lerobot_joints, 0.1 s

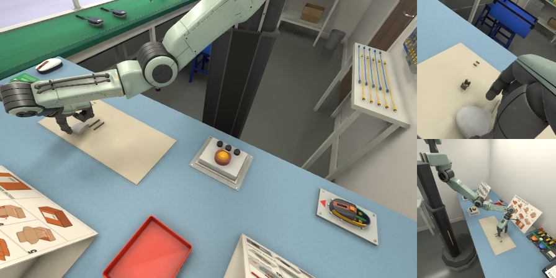R joints 63 46 43 -34 -108 131, 245 -603 44, -6 -14 -99, -96 27 2, 44, tips 19 13 149, 20 100 150, 8 52 89, -14 49 80. Torso joints 650. Base. Camera 746 -151 621, -64 6 -76, -4 99 11
{"j1.pos": 62.7, "j2.pos": 46.1, "j3.pos": 42.7, "j4.pos": -34.3, "j5.pos": -108.4, "j6.pos": 130.5, "grip.pos": 38, "thumb_x.pos": 19.4, "thumb_y.pos": 12.8, "thumb_z.pos": 148.8, "index_x.pos": 19.5, "index_y.pos": 99.8, "index_z.pos": 149.9, "middle_x.pos": 7.7, "middle_y.pos": 52.2, "middle_z.pos": 89.3, "ring_x.pos": -13.5, "ring_y.pos": 48.7, "ring_z.pos": 79.6, "t1.pos": 650.2, "forward.pos": 0.0, "left.pos": 0.0, "turn_left.pos": 0.0}

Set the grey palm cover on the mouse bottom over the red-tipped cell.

{"j1.pos": 62.7, "j2.pos": 46.6, "j3.pos": 39.8, "j4.pos": -33.8, "j5.pos": -106.4, "j6.pos": 132.0, "grip.pos": 39, "thumb_x.pos": 19.3, "thumb_y.pos": 13.0, "thumb_z.pos": 148.8, "index_x.pos": 19.5, "index_y.pos": 100.2, "index_z.pos": 149.8, "middle_x.pos": 8.4, "middle_y.pos": 52.2, "middle_z.pos": 89.4, "ring_x.pos": -13.5, "ring_y.pos": 48.8, "ring_z.pos": 79.7, "t1.pos": 650.2, "forward.pos": 0.1, "left.pos": 0.0, "turn_left.pos": 0.0}
